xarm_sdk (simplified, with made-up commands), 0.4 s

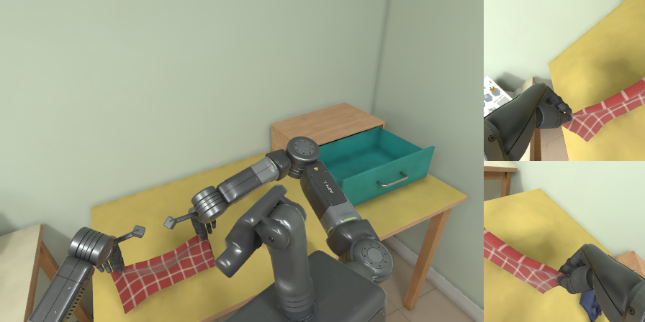R 470 -19 169, 1 0 -100, 98 -18 1, 0, tips 15 36 125, 21 49 125, 4 48 126, -12 47 122, -28 49 110. L 525 220 170, 1 0 -100, -98 18 -1, 0, tips 15 -39 126, 22 -52 126, 3 -49 126, -13 -47 121, -28 -49 109. Base. Camera -172 232 857, 70 -46 -54, -60 -80 -9
right.set_servo_cartesian([469.6, -19.0, 169.2, 179.6, 0.1, 79.7])
right.set_gripper_position(0)
right.move_thumb(14.9, 36.3, 125.1)
right.move_index(21.2, 49.0, 125.2)
right.move_middle(3.8, 47.6, 125.7)
right.move_ring(-12.2, 47.2, 122.1)
right.move_little(-28.0, 49.2, 109.6)
left.set_servo_cartesian([525.1, 220.2, 169.5, -179.6, -0.1, -100.3])
left.set_gripper_position(0)
left.move_thumb(15.0, -39.4, 126.0)
left.move_index(21.9, -51.6, 126.1)
left.move_middle(3.0, -49.0, 126.2)
left.move_ring(-12.6, -47.0, 121.2)
left.move_little(-27.8, -48.7, 109.4)
base.move(0.0, 0.0, 0.0)

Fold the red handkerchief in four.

right.set_servo_cartesian([543.1, -33.1, 129.6, 179.7, 0.0, 79.6])
right.move_thumb(15.8, 51.4, 120.3)
right.move_index(20.2, 41.3, 122.3)
right.move_middle(4.2, 44.1, 123.9)
right.move_ring(-12.2, 47.5, 122.0)
right.move_little(-28.0, 49.1, 109.6)
left.set_servo_cartesian([598.8, 205.7, 129.9, -179.6, 0.0, -100.3])
left.move_thumb(15.7, -55.0, 121.1)
left.move_index(20.7, -43.8, 123.2)
left.move_middle(3.9, -44.4, 124.1)
left.move_ring(-12.6, -47.4, 121.1)
left.move_little(-27.7, -49.5, 109.4)
